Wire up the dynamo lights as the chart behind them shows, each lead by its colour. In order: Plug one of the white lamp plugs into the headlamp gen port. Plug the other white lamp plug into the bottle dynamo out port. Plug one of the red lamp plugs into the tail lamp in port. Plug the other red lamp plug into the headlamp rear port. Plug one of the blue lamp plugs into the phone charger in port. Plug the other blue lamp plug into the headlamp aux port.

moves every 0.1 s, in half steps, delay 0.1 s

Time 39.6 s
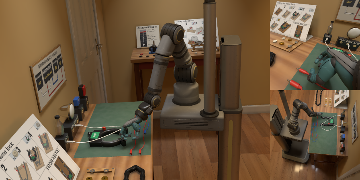C521 R481678551495582443400500509010t515523590i514556592m506536562e536570595

R503508503
hold
hold
hold
R498504494503500500500
R497510484506498500500
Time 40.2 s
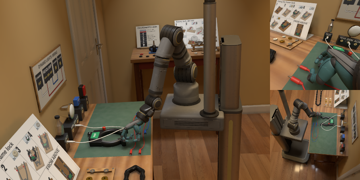C521 R481679551495582443400500509010t515523590i514556592m506536562e536570594

R497520474510498499500
R496530470514498498500e509524458
R497534471512498498500e506528458
R498532479507498499500e502528462
R498524488
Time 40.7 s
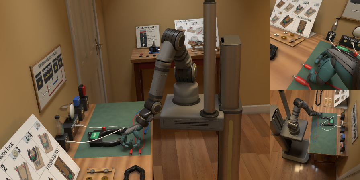C521 R481685545496586449400500507010t515523590i514556592m506536562e537575586

R497516497
hold
hold
hold
hold
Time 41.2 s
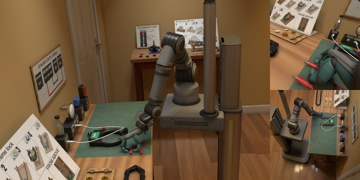C521 R481688544497587450400500507010t515523590i514556592m506536562e536577585

Rt500504500i501495500
hold
hold
Rt500502500i500495500
Rt500502500i500495500
